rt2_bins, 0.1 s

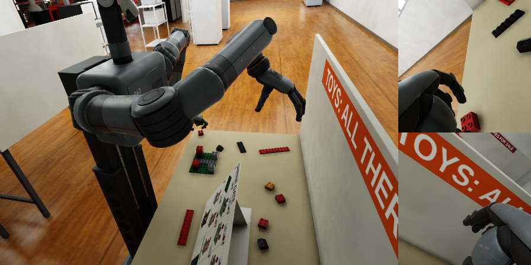R 537 51 1238, 0 0 -100, 100 0 0, 96, tips 17 -13 122, 29 106 123, 6 107 125, -18 107 121. L 55 486 823, -8 15 -98, -77 -64 -4, 26, tips 17 -17 108, 27 -75 109, 6 -44 74, -13 -40 66. Base. Camera 590 -631 1606, -36 76 -55, 92 37 -9

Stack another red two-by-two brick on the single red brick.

0 128 128 128 128 128 128 0 128 128 128 128 128 128 128 128 128 128 128 128 125 134 125 130 129 130 186 128 128 128 128 128 128 128 128 128 128 128 128 128 128 128
